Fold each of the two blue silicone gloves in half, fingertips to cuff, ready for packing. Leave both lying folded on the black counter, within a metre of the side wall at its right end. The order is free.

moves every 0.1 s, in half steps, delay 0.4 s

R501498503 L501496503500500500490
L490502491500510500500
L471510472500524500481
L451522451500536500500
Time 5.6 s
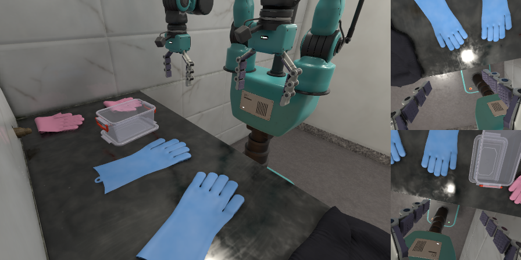C531 R485560439500600500435500576116e542444507 L540547372500600500435500576116e604442444

L435530433500542500491
L429540427500544500500
L427546426499544502490
L430552429499544502500
L433558432497542501490
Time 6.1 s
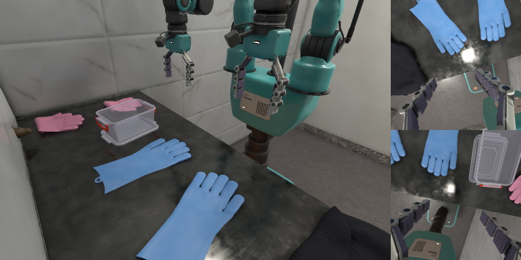C531 R485560439500600500435500576116e542444506 L533550364500600500450500587087e597445436

L437566436497542501500
L439574441497544501491
L446582445499544502500
L452588453500544500491
L462596461500544500500
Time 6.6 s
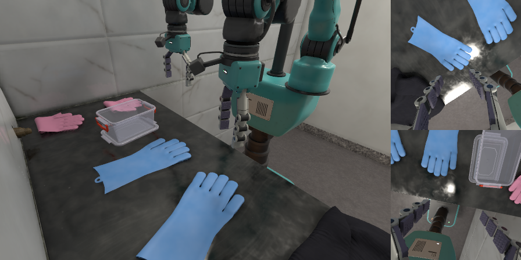C531 R485560439500600500435500576116e542444507 L519561350500600500478500598067e585454423

L468600469497544501500
L476602476497544501500
L484598484499542502500
L490586491500542500500
L495570496500542500500
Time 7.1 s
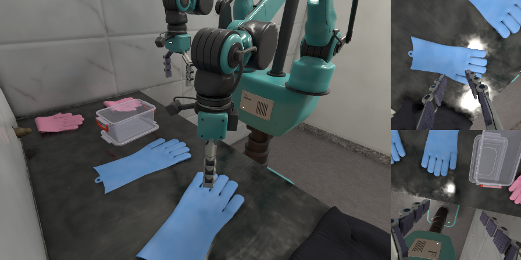C531 R485560439500600500435500576116e542444507 L508581338501600501512499599048e572470409

L498544499500534500500
R501496503 L499520502499520502500
L501504503
hold
hold
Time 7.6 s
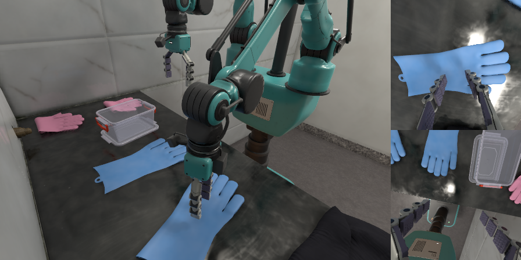C531 R485560439500600500435500576116e542444507 L505601335500600500543499590048e565484401

hold
hold
hold
L501492503
hold
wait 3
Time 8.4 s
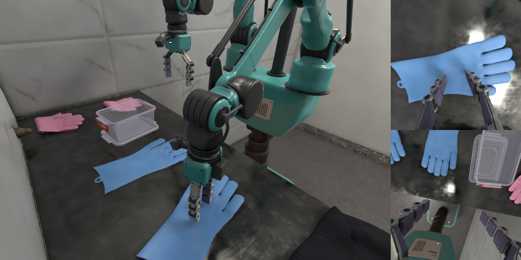C531 R485560439500600500435500576116e542444507 L505603335500600500548500588048e565486401

L499498502
L499502502499500497500
L499506502
L499508502
L499510502
L501510503
L501510503
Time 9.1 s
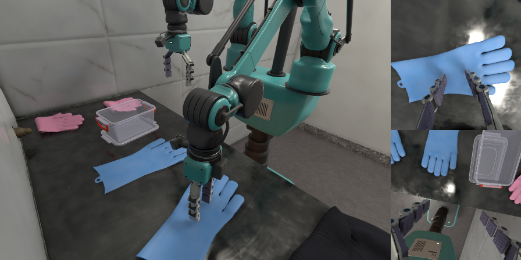C531 R485560439500600500435500576116e542444507 L505603335500600500548500588048e564486401

L501510503
L501508503
L501496503
hold
hold
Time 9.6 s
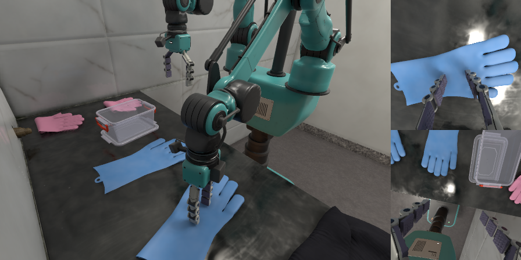C531 R485560439500600500435500576116e542444507 L505606335501600500548500588048e564488400

hold
hold
hold
L500498500500500500497
L500500500500500500493
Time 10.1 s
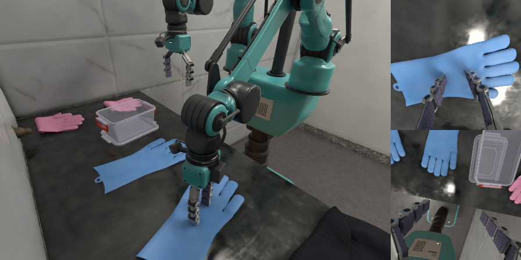C531 R485560439500600500435500576116e542444507 L505606335501600500548500588048e564488400

hold
L501500503500500500497
hold
L501500503500500500496
hold
L502500501500500500495
hold
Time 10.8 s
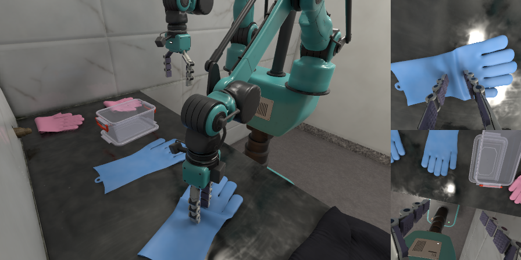C531 R485560439500600500435500576116e542444507 L505606335501600500548500588039e563488400

L500502500500500500493
hold
L499500502500500500490
L501500503500500500490
L501500503500500500493
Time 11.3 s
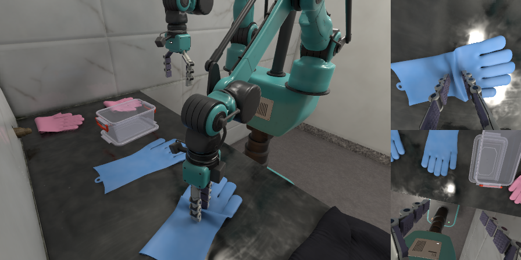C531 R485560439500600500435500576116e542444507 L505606335501600500548500588030e564488400

L501500503500500500493
L501500503500502500493
hold
hold
hold
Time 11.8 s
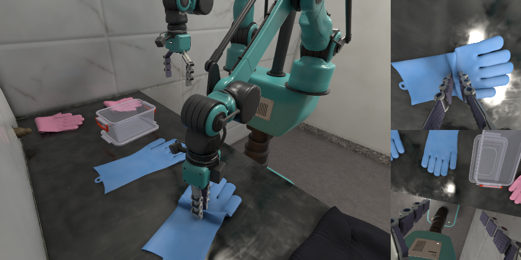C531 R485560439500600500435500576116e542444507 L505606335501600500548500588014e563488400

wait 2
L503476505
L505450510
L511420518499498502500
L516402528
L521392538
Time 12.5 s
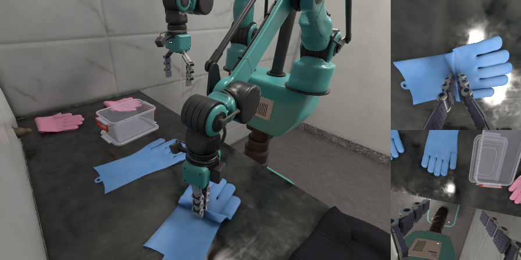C531 R485560439500600500435500576116e542444507 L505606335501600500549500587006e563488400

L525394548
L530400556
L534406563
L540414572
L541422576
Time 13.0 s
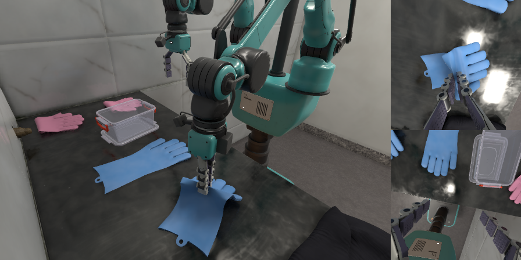C531 R485560439500600500435500576116e542444507 L507588340500600500548500588006e568476406

L538436571
L534450559
L522470536
L511484518
hold
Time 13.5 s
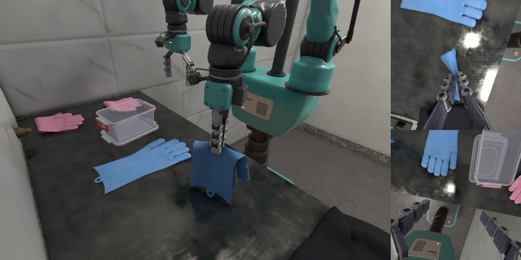C531 R485560439500600500435500576116e542444507 L515569355500600499548501588006e579458420

hold
hold
hold
hold
L484512470
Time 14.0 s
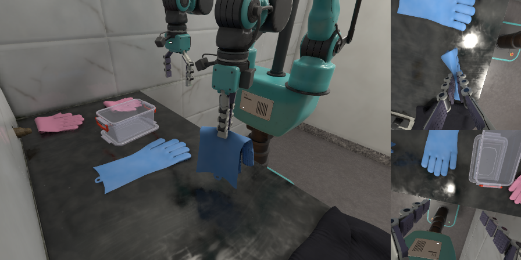C531 R485560439500600500435500576116e542444507 L519564361500600500548500588006e584453426

L467530439500498500500
L454554414
L451572409
L452584413500500500500
L455590418
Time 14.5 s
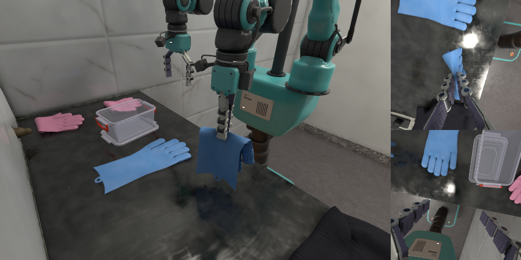C531 R485560439500600500435500576116e542444507 L516566356500600500548500588006e581456423

L457594423
L461596426
L463590431
L466576437
L470552444
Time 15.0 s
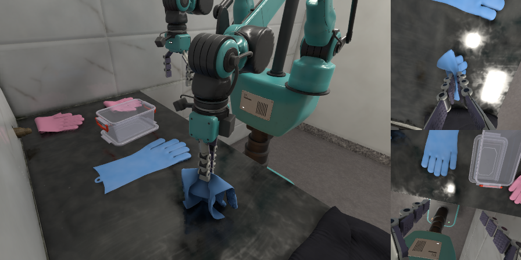C531 R485560439500600500435500576116e542444507 L507583339501600501547499588006e571471409

L472528449
L475512454
L479502462497500501534
L486496477
L494492492
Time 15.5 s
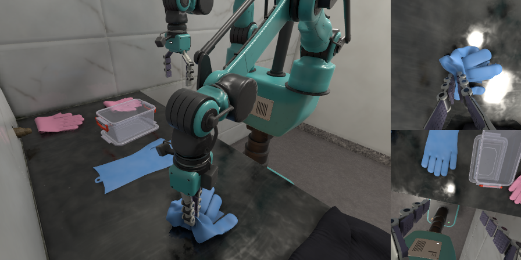C531 R485560439500600500435500576116e542444507 L499600324501600501547499588006e563494397

L500490500
hold
hold
hold
hold
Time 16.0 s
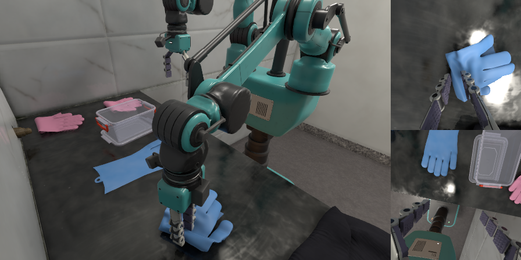C531 R485560439500600500435500576116e542444507 L495601318500600500547500588038e561504394

hold
R489504475500476500489 L503466505500500500525
R478510445500452500477 L508434509500500500540
R465520413500434500500 L518402516500500500540
R460526397500430500473 L529390526500500500540
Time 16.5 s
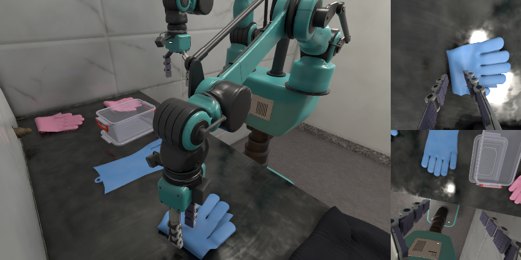C531 R485560439500600500435500576116e542444507 L495600318500600500547500588040e561503394

R457532392498430499500 L543388541500500500540
R457536392497430501489 L554394553500500500535
R457544392497430501500 L563408560
R458552394497430501488 L565422561
R459562399498430499500 L557442552
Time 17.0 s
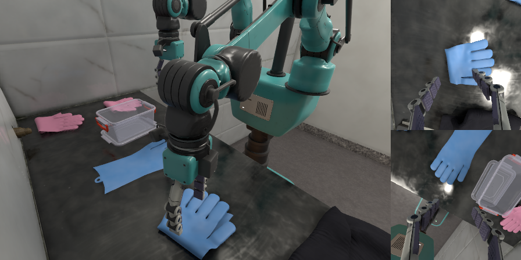C531 R478564423500600501411500546081e535449497 L499584321500600500547500588080e564492397

R461570406498428499488 L545460542
R464582415497428501500 L527476528
R469592425497430501500 L514488515
R476598444497430501500
R483598461497434501500 L501496503
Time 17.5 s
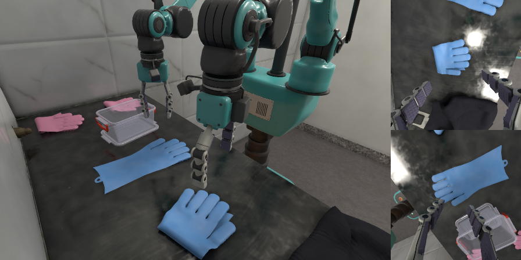C531 R469576400501600501400501494056e524463478 L511567332500600499547501588116e575468408

R490584478497454501500
R497566491499476502500
R501538498
hold
hold
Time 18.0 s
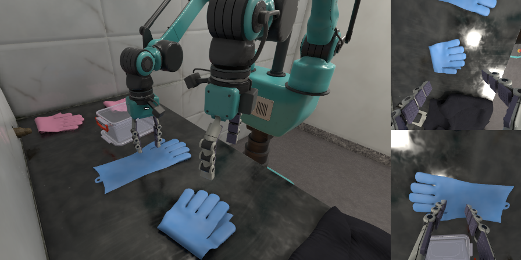C531 R463597386500600500416501445048e516484463 L514566334500600500547500588116e577465411

hold
hold
hold
R499494504
R499492504
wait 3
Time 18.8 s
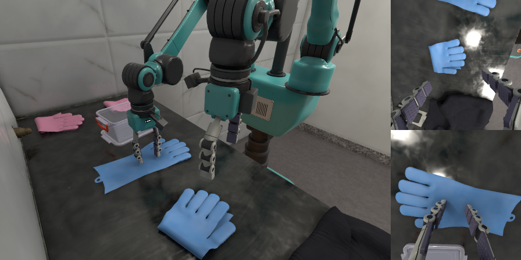C531 R463604385500600500420500440048e514490460 L514566334500600500547500588116e577465411

hold
R501500504
R502504507498502499500
R502508507
R500510506
R501510504
R501510503
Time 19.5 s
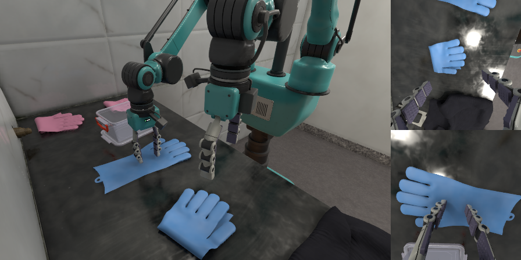C531 R463603385500600500420500440048e514490460 L514566334500600500547500588116e577465411

R501508503
R499496502
R499496502
hold
hold
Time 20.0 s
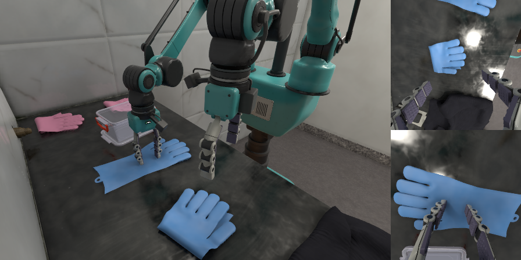C531 R463606386500600500419500441048e514490460 L514566335500600500547500588116e577465411

hold
hold
R501498503500500500497
R501500503500500500504
hold
R501500503500500500490
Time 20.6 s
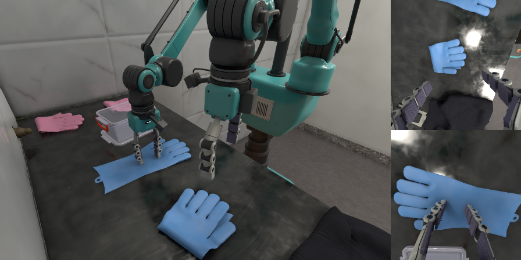C531 R463606386500600500419500441048e514490460 L514566334500600500547500588116e577465411

hold
R499500502500500500497
hold
R499500502500500500495
hold
R499502502500500500492
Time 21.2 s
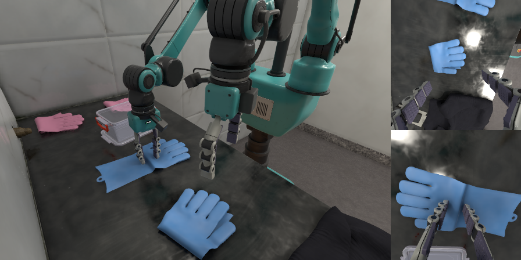C531 R463606386500600500419500441036e514490460 L514566335500600500547500588116e577465411

hold
R499500502498500499490
hold
R499500502500500500493
R499500502500500500493
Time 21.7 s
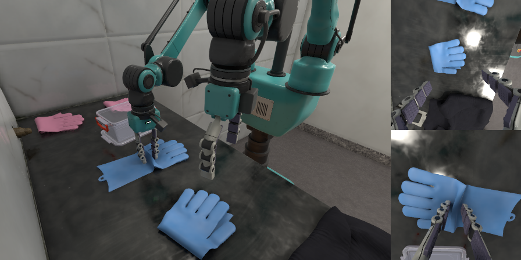C531 R463606386500600500419500441023e514491460 L514566335500600500547500588116e577465411

hold
R501500503
hold
hold
R505476504
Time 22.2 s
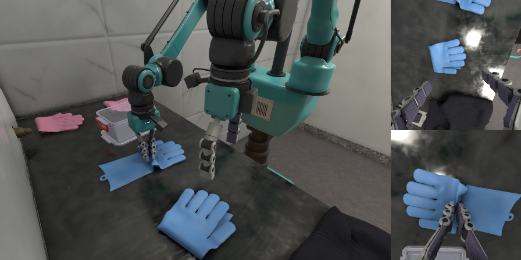C531 R463606386500600500419500441007e514491460 L514566335500600500547500588116e577465411

R510450507
R519418514
R528398524
R538390531
R547394536
R556400541
R563406547500502500500
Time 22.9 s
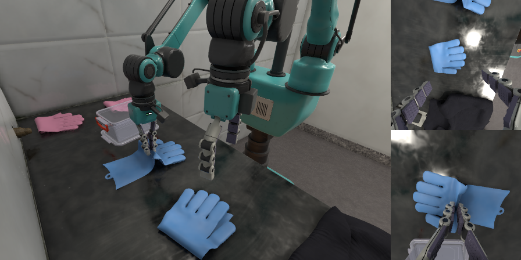C531 R465597387500600500419500441006e516485462 L514566334500600500547500588116e577465411

R569416554
R572424557
R570438552
R557452544
R537472529
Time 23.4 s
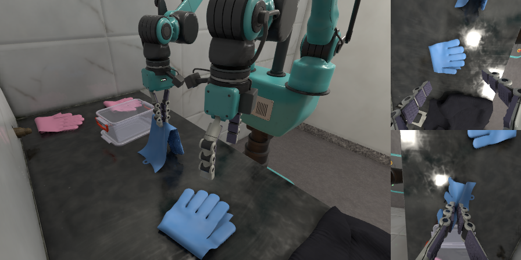C531 R476575395500600499419500441006e525466473 L514566334500600500547500588116e577465411

hold
hold
hold
hold
hold
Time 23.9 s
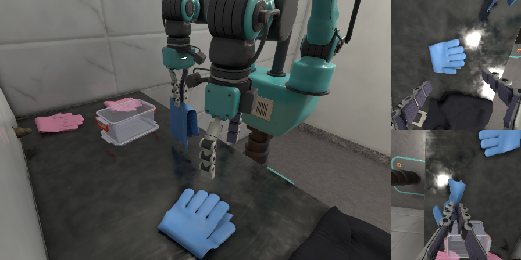C531 R489564404500600499419499441006e535454485 L514565335500600500547500588116e577465411

hold
R470510482502498501500
R441528460
R419550445
R414570441
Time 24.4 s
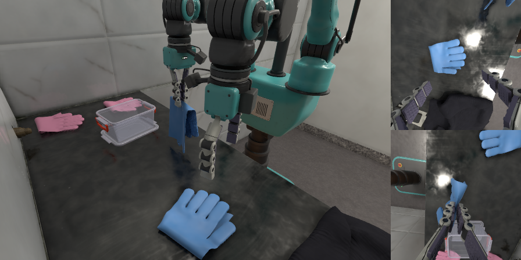C531 R489564404500600500419500441006e535454485 L514566335500600500547500588116e577465411

R417582444
R423590446
R428596450
R431598453
R436590456
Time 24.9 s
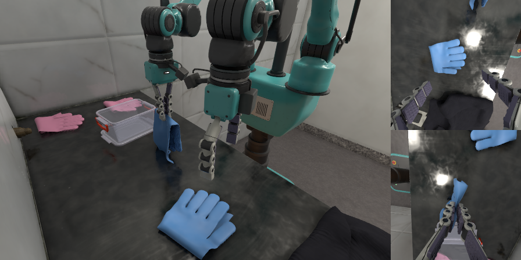C531 R475574394500600501419501441006e527463475 L514566334500600500547500588116e577465411

R441576460
R446552464
R450528465
R457510471
R466502476497500501534
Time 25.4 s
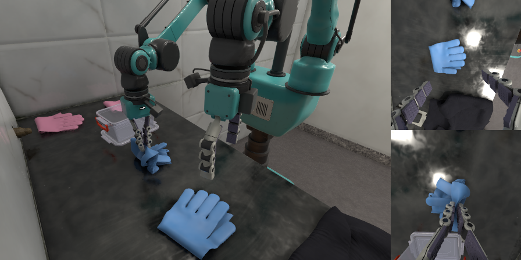C531 R460595383501600501420501441006e515486462 L514566334500600500547500588116e577465411

R480496485
R490492493
R497490501499500502500
hold
R501496503
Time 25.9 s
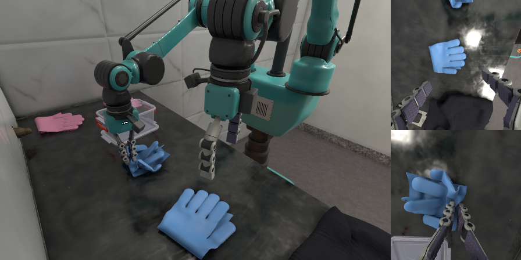C531 R450601376501600501419501441009e509504457 L514566334500600500547500588116e577465411

hold
hold
hold
hold
R502466507500500500525
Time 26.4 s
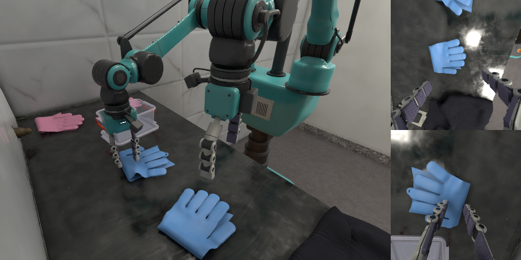C531 R449600375500600500419500441040e509504457 L514566335500600500547500588116e577465411

R505434512500500500540
R512402523500500500540
R520388536500500500540
R529386553500500500533
R537394567
R541410576
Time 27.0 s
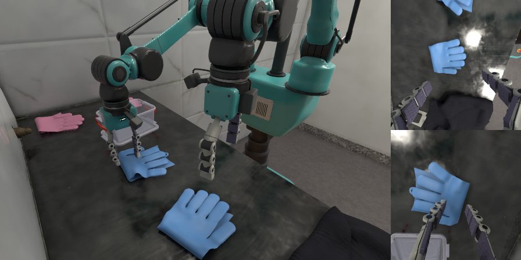C531 R449596376500600501419500441060e510501458 L514566334500600500547500588116e577465411

R543424577
R539442569
R530458556
R518476535
R509488518
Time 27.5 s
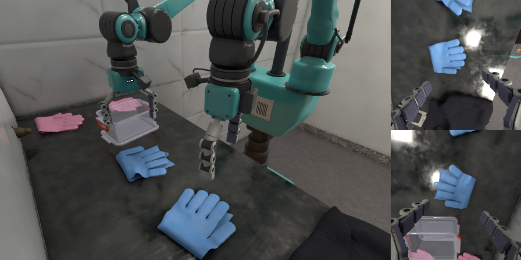C531 R456573387499600500419500441116e516477468 L514566335500600500547500588116e577465411

hold
hold
hold
hold
hold
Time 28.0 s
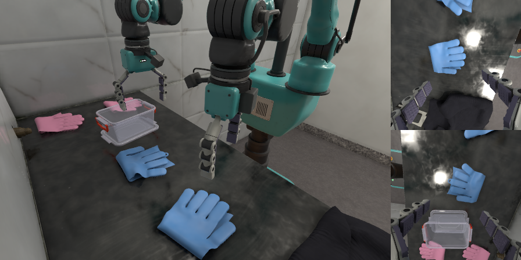C531 R461565397499600500419500441116e522465477 L514566335500600500547500588116e577465411

hold
hold
hold
hold
hold
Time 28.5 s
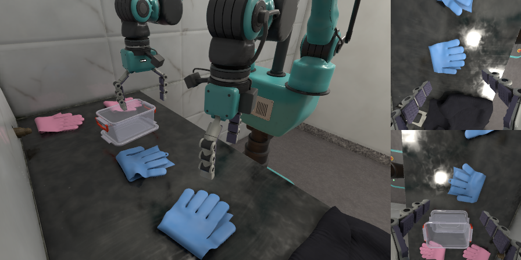C531 R462565397500600501419500441116e522465477 L514566335500600500547500588116e577465411

hold
hold
hold
hold
hold
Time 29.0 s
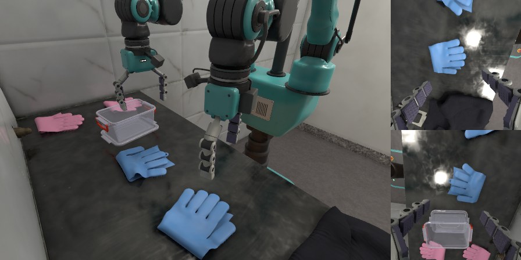C531 R462565397500600501419500441116e522465477 L514566335500600500547500588116e577465411

done
